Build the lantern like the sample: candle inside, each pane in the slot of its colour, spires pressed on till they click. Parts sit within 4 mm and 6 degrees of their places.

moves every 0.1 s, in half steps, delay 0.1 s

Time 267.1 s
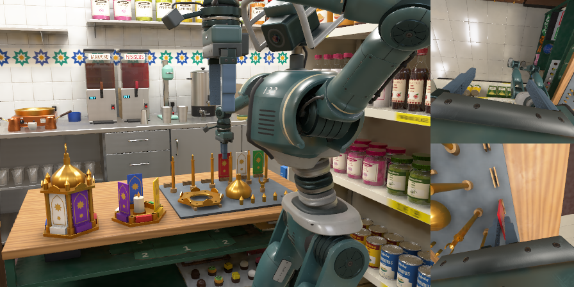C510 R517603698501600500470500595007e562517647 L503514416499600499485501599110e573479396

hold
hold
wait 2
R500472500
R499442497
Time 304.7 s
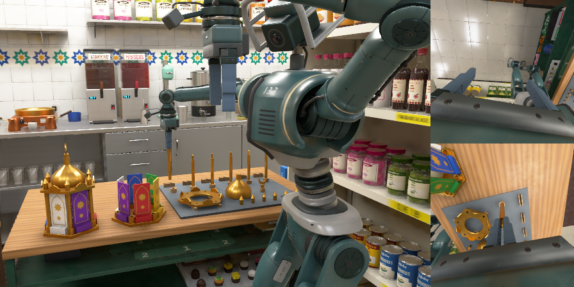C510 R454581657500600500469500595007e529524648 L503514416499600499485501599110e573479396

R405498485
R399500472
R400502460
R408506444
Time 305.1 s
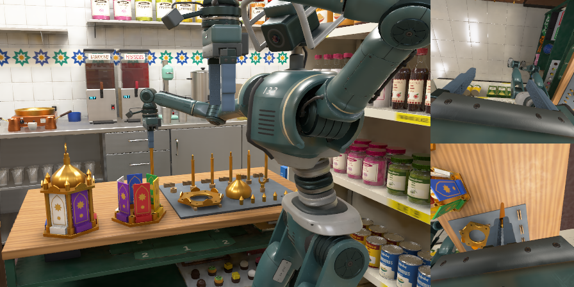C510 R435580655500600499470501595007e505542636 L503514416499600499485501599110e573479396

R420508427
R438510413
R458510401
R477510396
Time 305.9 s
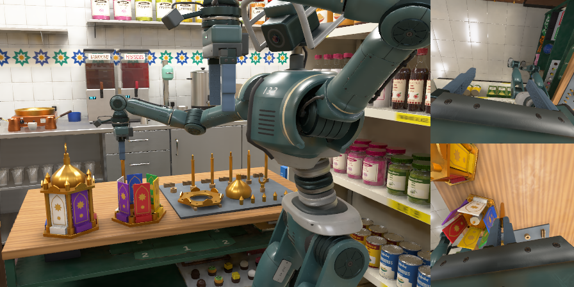C510 R415584616500600501470499595007e487549618 L503514416499600499485501599110e573479396

R507510460
R504508480
hold
R500500500
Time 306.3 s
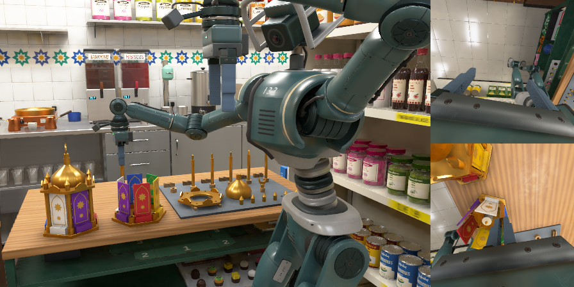C510 R416586606500600500470500595007e488553616 L503514416499600499485501599110e573479396

hold
R501500498
R506506496
R514512493e511506511
R511514494
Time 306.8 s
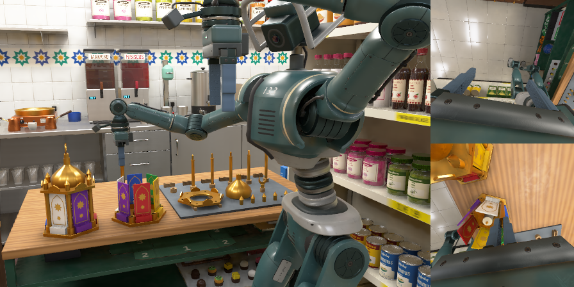C510 R417587606500600500470500595007e488554616 L503514416499600499485501599110e573479396

R503514497
R500514500
R500514500
R500514500
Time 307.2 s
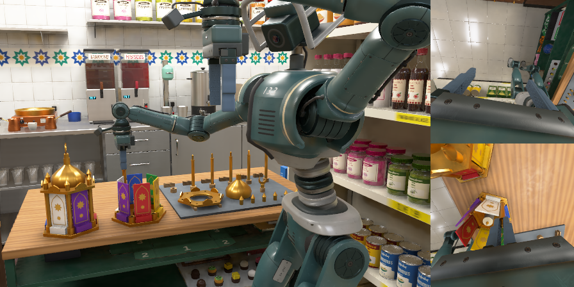C510 R418590605500600500470500595007e490555617 L503514416499600499485501599110e573479396

R500516500
R500516500
R500516500
R500510500
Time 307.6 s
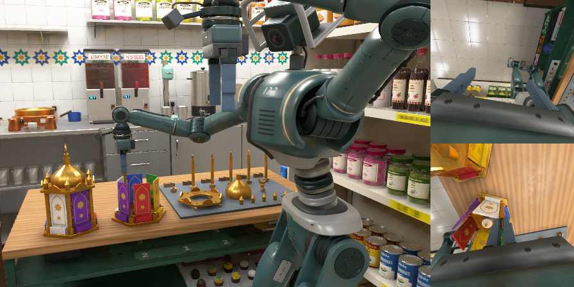C510 R418594605500600500470500595007e491556617 L503514416499600499485501599110e573479396

hold
hold
R500502500500500500515
hold
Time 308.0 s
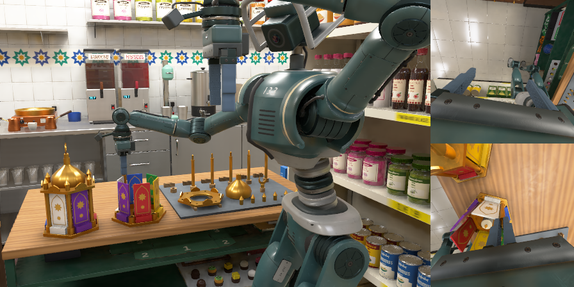C510 R418595605500600500470500595007e491557617 L503514416499600499485501599110e573479396

hold
hold
hold
hold
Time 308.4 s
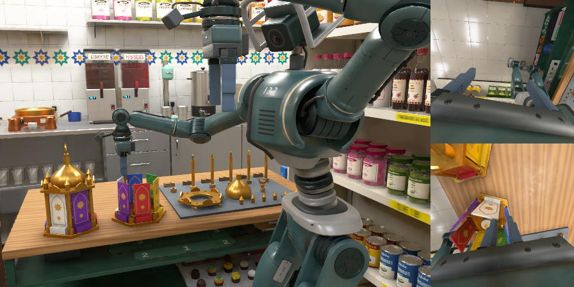C510 R418595605500600500470500595022e491557617 L503514416499600499485501599110e573479396

hold
hold
hold
hold
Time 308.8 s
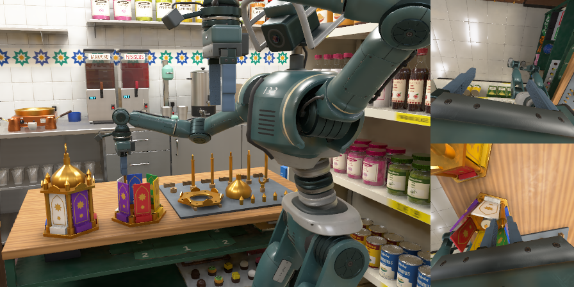C510 R418595605500600500470500595022e491557617 L503514416499600499485501599110e573479396

R500474500
R500448500
R500444500e492470510
R500458500e494470510
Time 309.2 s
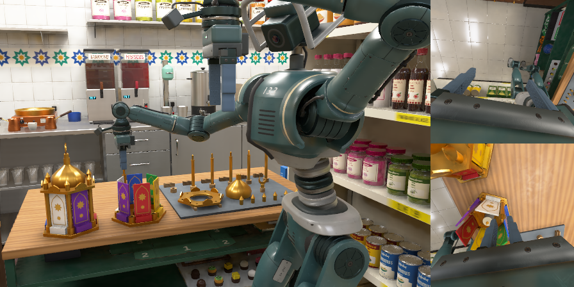C510 R418588605500600500470500595022e490555617 L503514416499600499485501599110e573479396

R499476502e496482505
Re497494501
hold
hold
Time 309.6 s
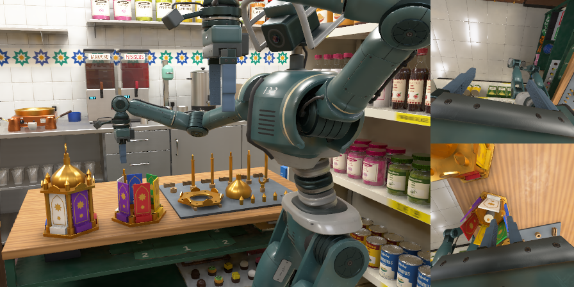C510 R418583605500600500470500595022e489550619 L503514416499600499485501599110e573479396

hold
hold
hold
B503504493
B508512479
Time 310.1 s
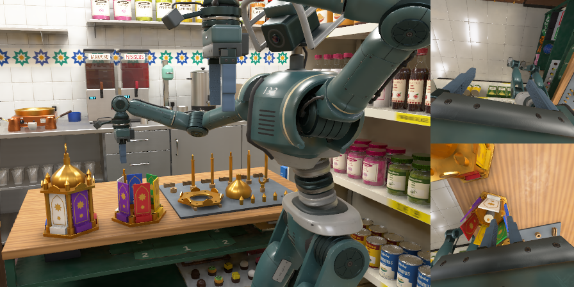C510 R418583605500600500470500595022e489551619 L503514416499600499485501599110e573479396

B514520465
B518526456
B520528452
B520528451
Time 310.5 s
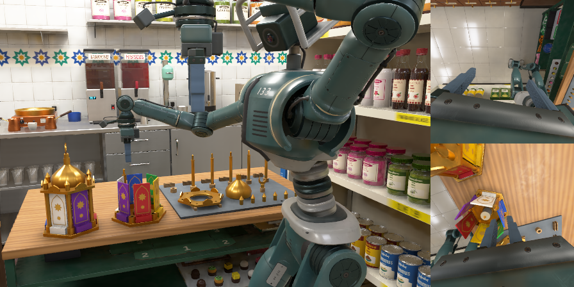C510 R423583610500600500479500598022e495551617 L489514414499600499495501600110e557479388

B518525456
B514520465
B509512478
hold
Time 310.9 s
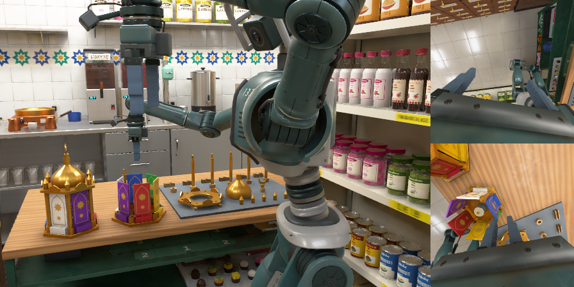C510 R431583617500600500493500600022e503551614 L468515413499600500509500600110e530479377

hold
hold
hold
R501500498
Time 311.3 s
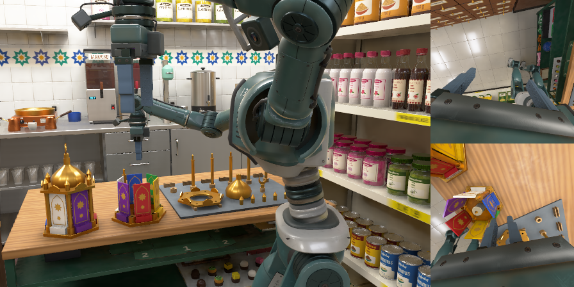C510 R431583617500600500494500600022e503551614 L468514414499600499509501600110e531479378

hold
hold
hold
R502500501
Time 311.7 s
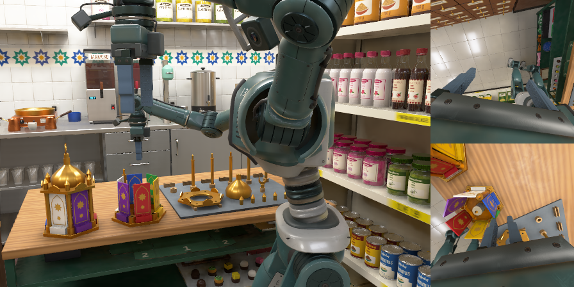C510 R431583617500600500494500600022e503551614 L467514413499600500509501600110e531479378

R513500512e516494513
R524500525500498500508e529486525
R539500537500496500500e539486531
R552502549500494500500
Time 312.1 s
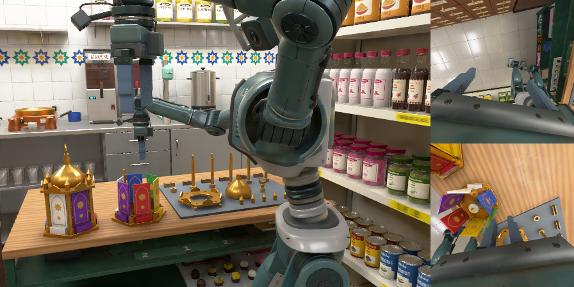C510 R436583622500600500492500600030e509549618 L467514413499600500509501600110e531479378

R562502560500492500500
R569502564500490500500
R572502568500488500500
R570502567500488500500
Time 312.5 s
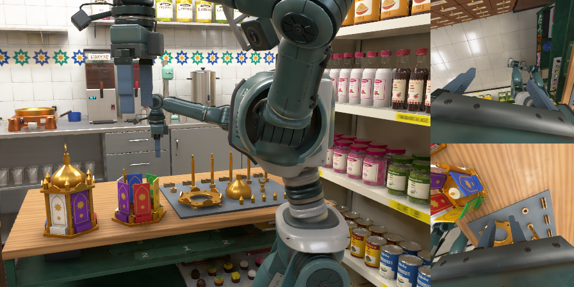C510 R451584636500600500485500599030e524545626 L467514413499600500509500600110e531479378

R570502567498488499500
R570502567498486499500
R570502567500488500500
R571504565500490500500
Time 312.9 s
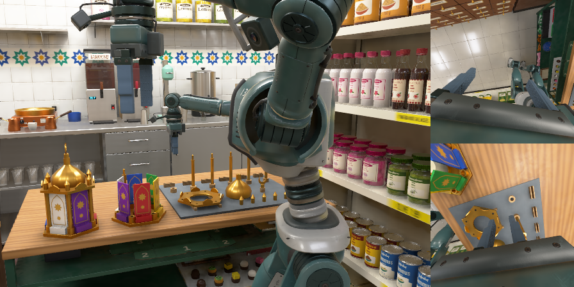C510 R465585649500600499476500597030e536540630 L467514413499600500509500600110e531479378

R564504560500492500500
R555506552500494500500
R543508539501496498500
R528510526
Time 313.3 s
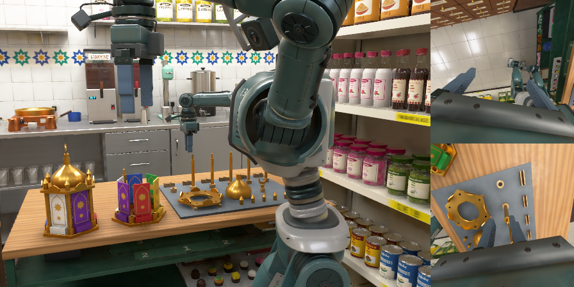C510 R478586662500600499470501596030e547528632 L467514413499600500509500600110e531479378

R514506514
R505502504
hold
hold
hold
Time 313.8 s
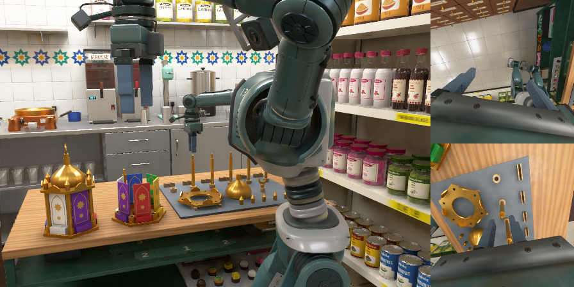C510 R481587664501600500470500595030e548525632 L467514413499600500509501600110e531479378

hold
hold
R500502500
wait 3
R500510500500498500500
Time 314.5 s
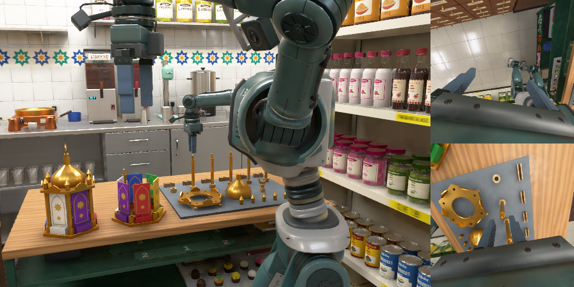C510 R481587664500600500470500595030e548525632 L467514413499600500509501600110e531479378

R500522500
R500530500
R500530500499500502500
R500524500
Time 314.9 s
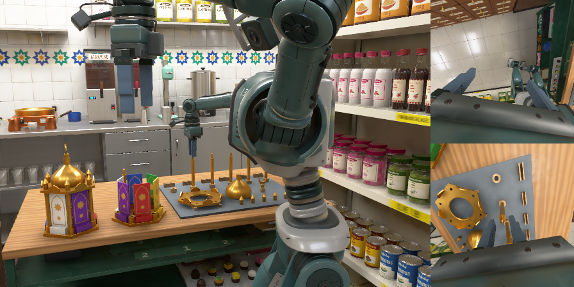C510 R481592664500600499469501595030e548527632 L467514413499600500509501600110e531479378

R500518500
R500510500
hold
hold
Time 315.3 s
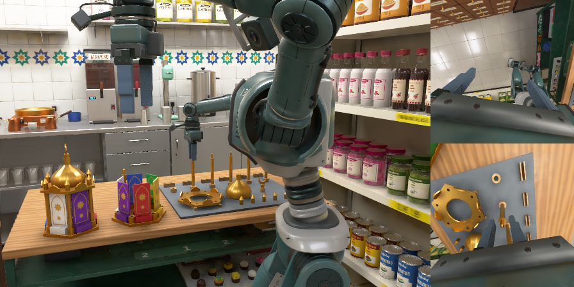C510 R481596664500600499469501595030e548527632 L467514413499600500509501600110e531479378

R500498500500500500470
hold
R500500500
hold
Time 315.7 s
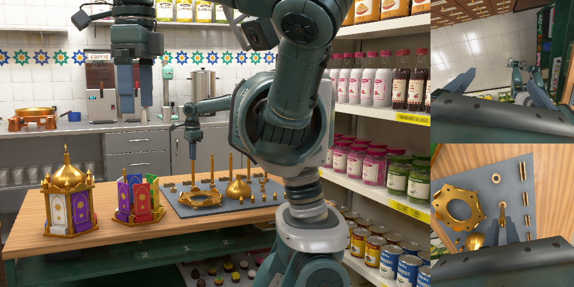C510 R481596664500600499469501595011e548527632 L467514413499600500509501600110e531479378

hold
hold
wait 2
R500474500
R498444499
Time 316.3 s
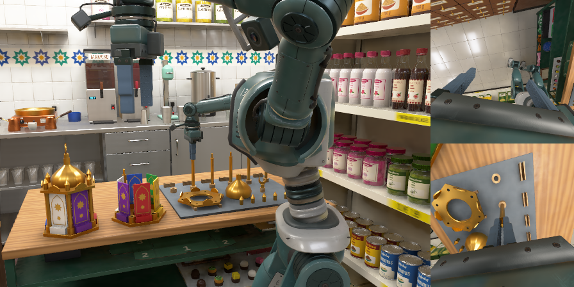C510 R481596664500600499469500595007e548527632 L467514413499600500509501600110e531479378

R496422494
R489414485
R473420470
R460432456
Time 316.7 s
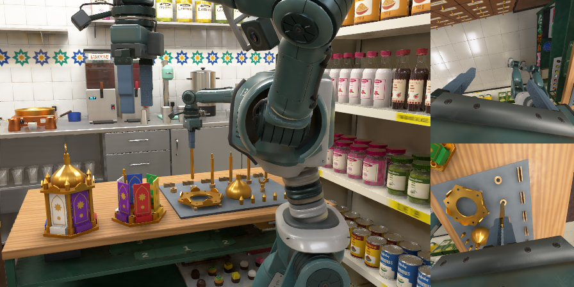C510 R479578662500600500469500595007e547526632 L467514413499600500509501600110e531479378

R450442443
R444448435
R438456428e433526490
R437462425e437504490
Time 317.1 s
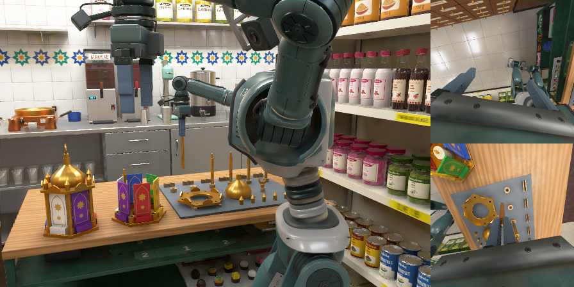C510 R470566651500600500469500595007e538535631 L467514413499600499509501600110e531479378

R437466425e436498487
R435470425e437490485
R434474424e438480484
R434474424e439478480
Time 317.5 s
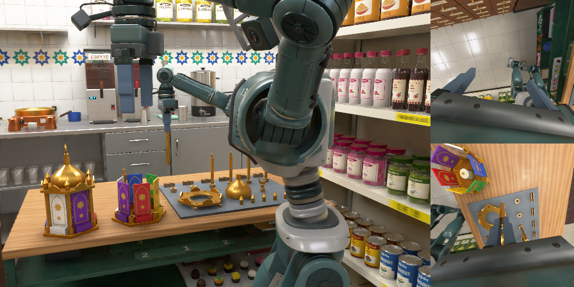C510 R455558634500600500469500595007e524534628 L467514413499600499509501600110e531479378

R435474425e434474476
R435476425e432476471
R434478424e432480464
R434478424e434474461
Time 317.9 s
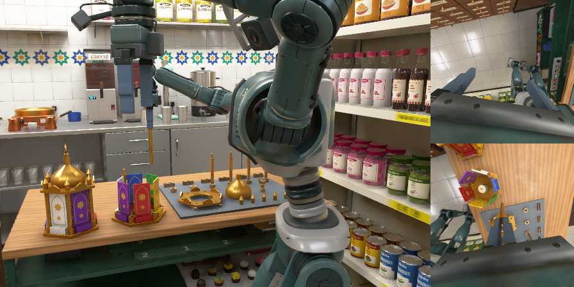C510 R441553617500600500469500595007e509529623 L467514413499600499509501600110e531479378

R434478424e439460458 Le498500499
R434480422e443452453
R435482425e447452449
R440486430499500502500e451462446
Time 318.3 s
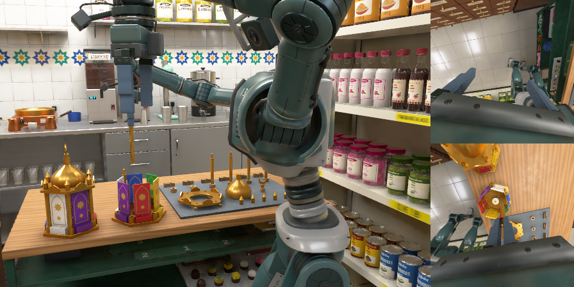C510 R426548600500600500469500595007e495521613 L467514413499600499509501600110e531479378

R450494443e459478451
R463510457e469494464
R478542474
R489574489
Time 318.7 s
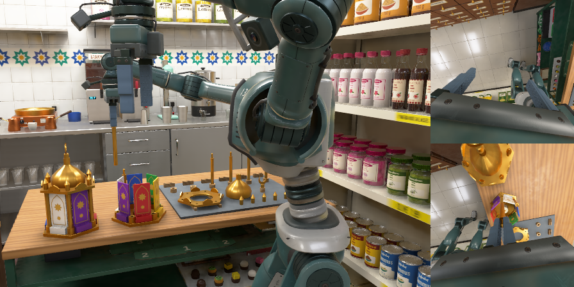C510 R414548586499600500469500595007e485517602 L467514413499600500509501600110e531479377

R496592499
R500598500
R502594501
R502588501e506534507
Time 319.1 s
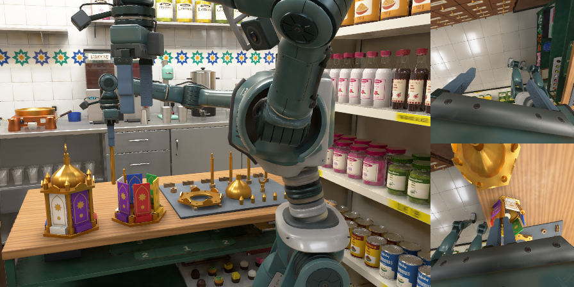C510 R413566585499600499469500595007e486525603 L467514413499600500509501600110e531479377

R500580500
R500568500
R500540500
hold
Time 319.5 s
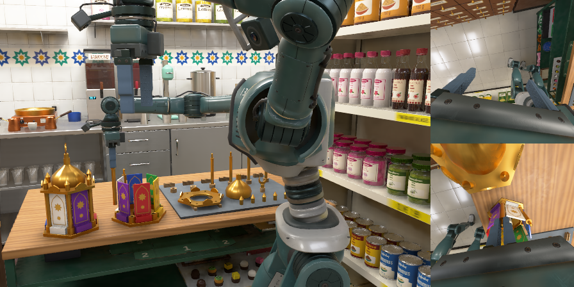C510 R413584585500600499469500595007e487532604 L467514413499600500509501600110e531479377

hold
R501498498
R503500499
R508506501
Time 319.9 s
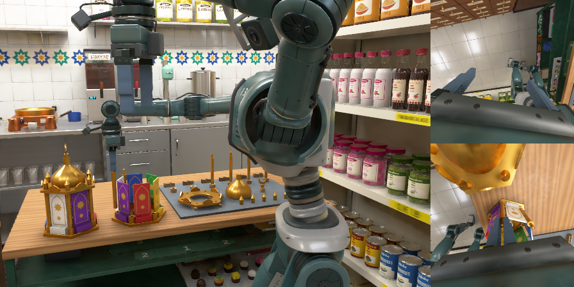C510 R413586585499600499469500595007e487533604 L467514413499600500509501600110e531479377

R513512505
R509514504
R502514501
R498514499
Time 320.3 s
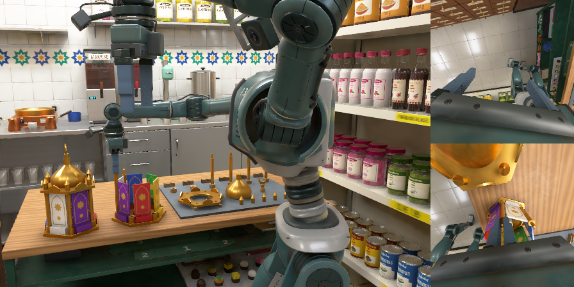C510 R415589586499600499469500595007e488534606 L467514413499600500509501600110e531479377

R500516500
R502516501
R501516498
R500516500
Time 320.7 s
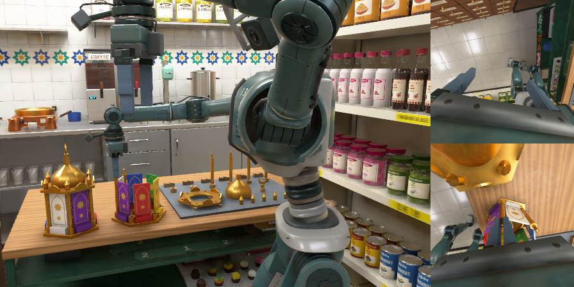C510 R415593586499600500469500595007e488536605 L467514413499600500509501600110e531479377

R500514500
R500508500
hold
hold
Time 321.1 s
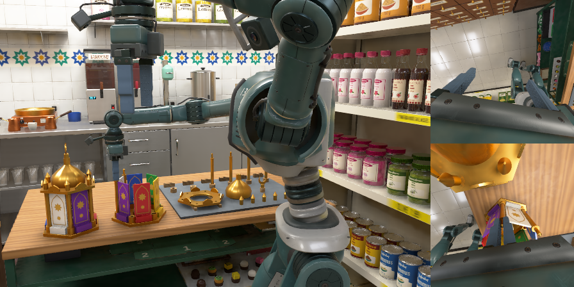C510 R415595586499600500469500595007e488537605 L467514413499600500509501600110e531479377

R500502500500500500515
hold
hold
R500500500
hold
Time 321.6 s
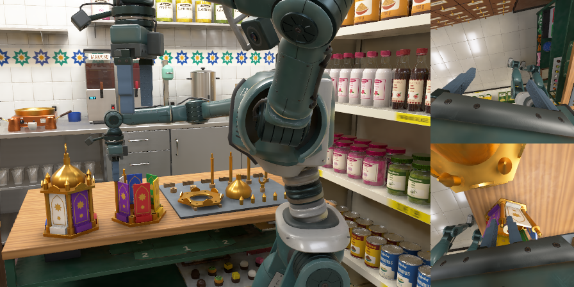C510 R415595586499600500469500595022e488537605 L467514413499600500509501600110e531479377

hold
hold
hold
hold
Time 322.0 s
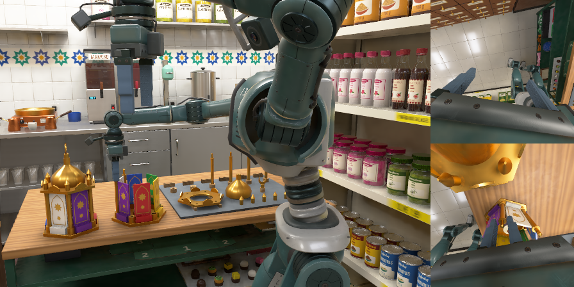C510 R415595586499600500469500595022e488537605 L467514413499600500509501600110e531479377

hold
hold
hold
hold
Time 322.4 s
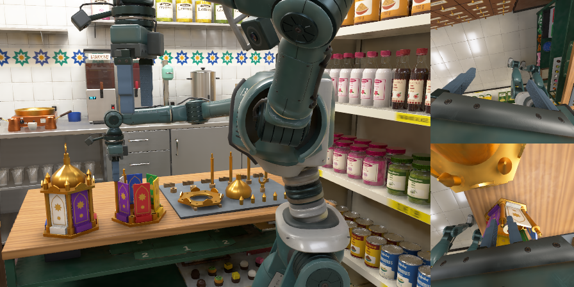C510 R415595586499600500469500595022e488537605 L467514413499600500509501600110e531479377

R500472500
R502446501
R510444508
R520458519500500500508
